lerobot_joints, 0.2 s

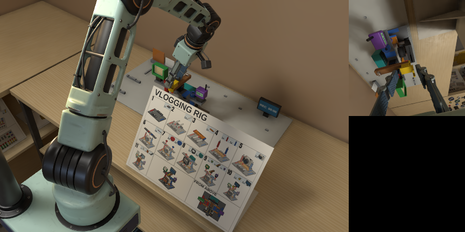R joints -18 35 -18 91 36 59 -107, 565 149 218, 1 35 -94, -100 -1 -1, 53. Torso joints 420. Base. Camera -197 -388 912, 60 41 -69, 61 -79 5
{"j1.pos": -18.4, "j2.pos": 35.2, "j3.pos": -18.0, "j4.pos": 91.2, "j5.pos": 36.3, "j6.pos": 58.9, "j7.pos": -107.3, "grip.pos": 39, "t1.pos": 420.2, "forward.pos": 0.0, "left.pos": 0.0, "turn_left.pos": 0.0}

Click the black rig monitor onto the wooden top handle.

{"j1.pos": -19.1, "j2.pos": 33.2, "j3.pos": -19.8, "j4.pos": 89.0, "j5.pos": 35.1, "j6.pos": 62.4, "j7.pos": -104.2, "grip.pos": 39, "t1.pos": 419.5, "forward.pos": 0.1, "left.pos": 0.2, "turn_left.pos": 0.0}
